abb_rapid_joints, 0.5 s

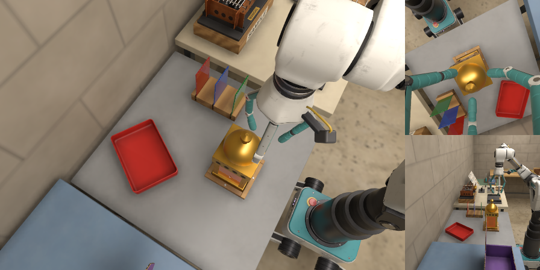R joints 141 10 -91 105 134 -86 61, 403 123 346, 0 0 -100, 85 53 0, 58, tips 0 -36 200, 30 17 200, -30 17 200. Torso joints 265. Base. Camera 409 376 872, 19 -35 -92, -88 -48 0
MoveAbsJ [141.1,9.8,-91.0,104.8,134.2,-85.9,60.9], vmax, fine, tool0;
g_MoveTo 57.5;
Set_thumb [0.0,-35.6,199.9];
Set_index [30.4,17.2,199.6];
Set_middle [-30.4,17.4,199.6];
Set_torso [264.7];
Set_base [0.0,0.0,0.0];

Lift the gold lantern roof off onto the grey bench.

MoveAbsJ [142.5,11.3,-98.1,106.0,134.3,-81.1,79.5], vmax, fine, tool0;
Set_thumb [0.0,-35.0,200.1];
Set_index [30.6,17.4,199.6];
Set_middle [-30.7,17.6,199.6];
Set_base [0.0,0.1,0.0];
